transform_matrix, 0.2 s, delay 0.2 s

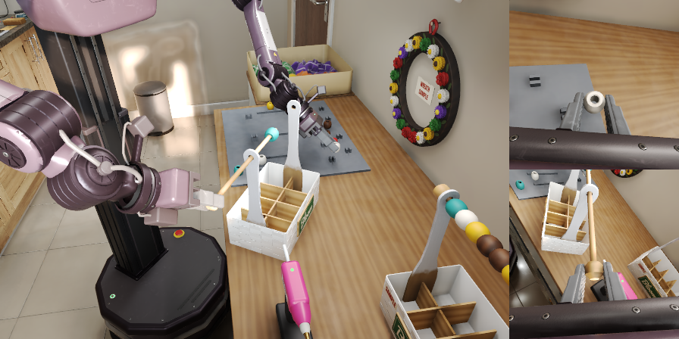R 553 -262 271, 24 74 -63, 88 11 45, 23. L 560 292 79, 76 6 -64, 31 -91 29, 27. Base. Camera 874 -604 656, -46 68 -57, 85 53 -5
right matrix: -0.403 0.884 0.236 0.553 0.667 0.108 0.737 -0.262 0.627 0.454 -0.633 0.271; gripper: 0.023
left matrix: 0.567 0.314 0.762 0.560 0.421 -0.905 0.060 0.292 0.708 0.287 -0.645 0.079; gripper: 0.027
base: 0.000 0.000 0.000

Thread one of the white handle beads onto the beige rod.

right matrix: -0.403 0.884 0.236 0.553 0.667 0.107 0.737 -0.262 0.626 0.455 -0.633 0.272; gripper: 0.013
left matrix: 0.505 0.214 0.836 0.492 0.750 -0.587 -0.304 0.208 0.426 0.781 -0.457 0.152; gripper: 0.023
